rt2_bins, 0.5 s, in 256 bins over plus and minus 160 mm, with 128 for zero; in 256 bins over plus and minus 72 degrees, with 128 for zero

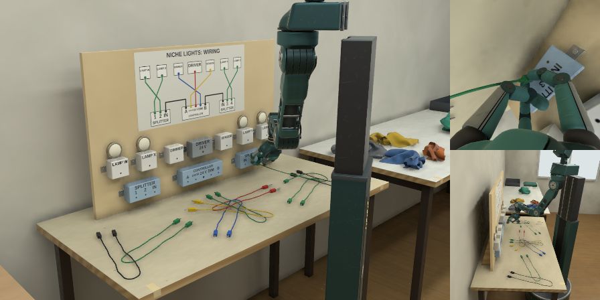R 338 -431 61, 60 -30 -74, 66 -33 67, 21, tips 0 29 106, 12 7 149, -12 7 149. Base. Camera -264 1595 735, 34 -90 -28, -94 -35 -1

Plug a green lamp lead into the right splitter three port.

0 131 126 128 128 128 128 244 128 128 128 128 128 128 128 128 128 128 128 128
